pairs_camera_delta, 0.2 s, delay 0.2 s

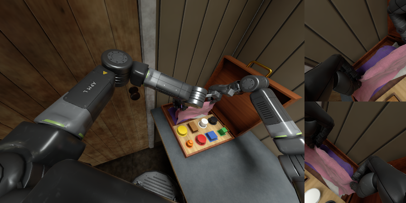R 335 -3 630, -5 68 73, -46 -67 59, 0, tips 14 34 123, 19 46 124, 4 45 124, -13 47 121, -28 49 109. L 175 32 626, 6 65 75, 17 74 -65, 0, tips 15 -32 124, 21 -45 124, 3 -46 125, -13 -47 121, -28 -49 110. Base. Head 18 48. Camera 1432, -1 -66 -75

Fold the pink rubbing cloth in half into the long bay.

R: position x=+0 y=+0 z=+0 thumb thumb_x=+3 thumb_y=+20 thumb_z=-7 index index_x=+0 index_y=-10 index_z=-4 middle middle_x=+1 middle_y=-4 middle_z=-3 ring ring_x=+0 ring_y=+0 ring_z=+0 little little_x=+0 little_y=+0 little_z=+0 | L: position x=+0 y=+0 z=-1 thumb thumb_x=+3 thumb_y=-23 thumb_z=-8 index index_x=-1 index_y=+10 index_z=-5 middle middle_x=+2 middle_y=+5 middle_z=-3 ring ring_x=+0 ring_y=+0 ring_z=+0 little little_x=+0 little_y=+0 little_z=+0 | base forward=+0 left=+0 turn_left=+0.0
